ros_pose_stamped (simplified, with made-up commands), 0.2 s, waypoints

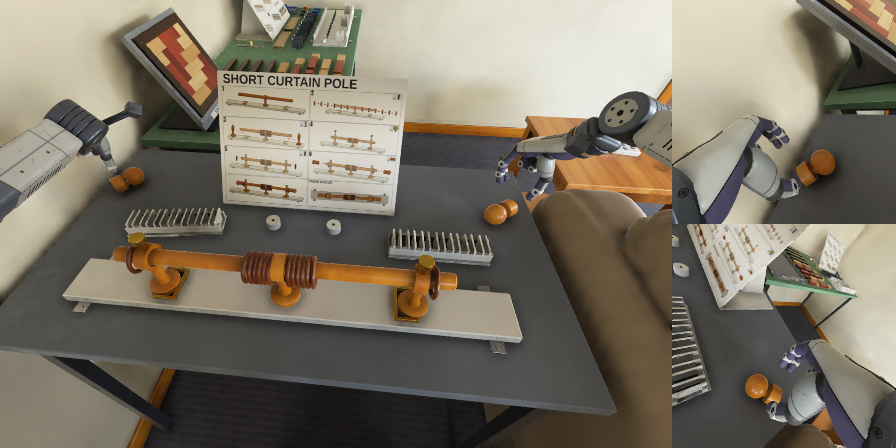R 708 -323 107, -4 5 -100, 80 60 0, 54, tips 15 12 124, 24 82 126, 6 81 125, -10 40 66, -22 39 59. L 714 606 108, 23 19 -96, -61 -74 -29, 54, tips 15 -13 124, 24 -81 125, 6 -81 125, -10 -41 66, -22 -39 60. Base. Camera 131 8 558, 69 7 -72, 10 -100 0
right_pose: {position: {x: 0.7078, y: -0.3232, z: 0.1070}, orientation: {x: -0.449, y: -0.893, z: -0.015, w: 0.028}}
right_gripper: {position: 0.0541}
right_thumb: {thumb_x: 0.0148, thumb_y: 0.0124, thumb_z: 0.1244}
right_index: {index_x: 0.0236, index_y: 0.0817, index_z: 0.1255}
right_middle: {middle_x: 0.0061, middle_y: 0.0814, middle_z: 0.1253}
right_ring: {ring_x: -0.0097, ring_y: 0.0405, ring_z: 0.0659}
right_little: {little_x: -0.0216, little_y: 0.0389, little_z: 0.0594}
left_pose: {position: {x: 0.7138, y: 0.6060, z: 0.1080}, orientation: {x: -0.929, y: 0.339, z: -0.077, w: 0.128}}
left_gripper: {position: 0.0536}
left_thumb: {thumb_x: 0.0151, thumb_y: -0.0125, thumb_z: 0.1242}
left_index: {index_x: 0.0240, index_y: -0.0813, index_z: 0.1253}
left_middle: {middle_x: 0.0063, middle_y: -0.0810, middle_z: 0.1252}
left_ring: {ring_x: -0.0095, ring_y: -0.0405, ring_z: 0.0659}
left_little: {little_x: -0.0215, little_y: -0.0391, little_z: 0.0596}
base: {forward: 0.0000, left: 0.0000, turn_left: 0.000}

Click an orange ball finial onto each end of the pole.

right_pose: {position: {x: 0.7240, y: -0.3327, z: 0.0870}, orientation: {x: -0.448, y: -0.894, z: -0.016, w: 0.024}}
right_gripper: {position: 0.0548}
right_thumb: {thumb_x: 0.0149, thumb_y: 0.0121, thumb_z: 0.1244}
right_index: {index_x: 0.0236, index_y: 0.0816, index_z: 0.1256}
right_middle: {middle_x: 0.0061, middle_y: 0.0812, middle_z: 0.1253}
right_ring: {ring_x: -0.0098, ring_y: 0.0397, ring_z: 0.0655}
right_little: {little_x: -0.0212, little_y: 0.0389, little_z: 0.0595}
left_pose: {position: {x: 0.7309, y: 0.6170, z: 0.0871}, orientation: {x: -0.932, y: 0.326, z: -0.080, w: 0.138}}
left_gripper: {position: 0.0545}
left_thumb: {thumb_x: 0.0152, thumb_y: -0.0118, thumb_z: 0.1241}
left_index: {index_x: 0.0233, index_y: -0.0814, index_z: 0.1257}
left_middle: {middle_x: 0.0063, middle_y: -0.0813, middle_z: 0.1255}
left_ring: {ring_x: -0.0095, ring_y: -0.0406, ring_z: 0.0664}
left_little: {little_x: -0.0205, little_y: -0.0391, little_z: 0.0592}
base: {forward: -0.0001, left: 0.0000, turn_left: 0.000}
